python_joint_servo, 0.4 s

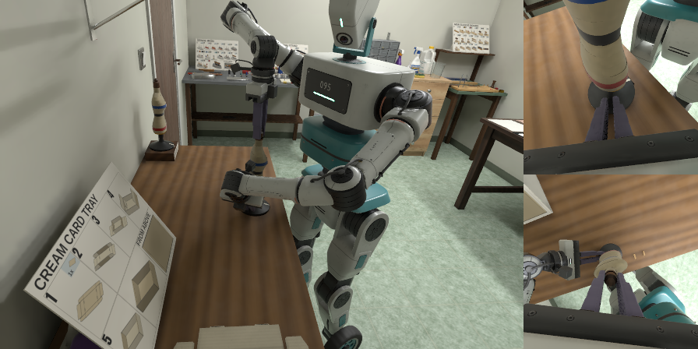R joints 128 28 -106 120 -58 77 136, 324 -78 287, -1 0 -100, -79 -61 0, 24. L joints 65 17 -91 74 -67 70 -90, 356 -50 29, -49 -47 -74, -69 72 0, 11. Torso joints 405. Base. Camera 821 744 667, -47 -74 -48, -86 50 7
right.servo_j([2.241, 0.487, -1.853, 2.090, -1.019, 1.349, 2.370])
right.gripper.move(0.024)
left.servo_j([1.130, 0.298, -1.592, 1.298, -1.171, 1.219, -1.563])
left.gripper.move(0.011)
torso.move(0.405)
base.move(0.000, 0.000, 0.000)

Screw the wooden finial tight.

right.servo_j([2.321, 0.459, -1.936, 2.086, -0.965, 1.286, 2.861])
right.gripper.move(0.000)
left.servo_j([1.124, 0.295, -1.599, 1.294, -1.184, 1.208, -1.564])
left.gripper.move(0.010)
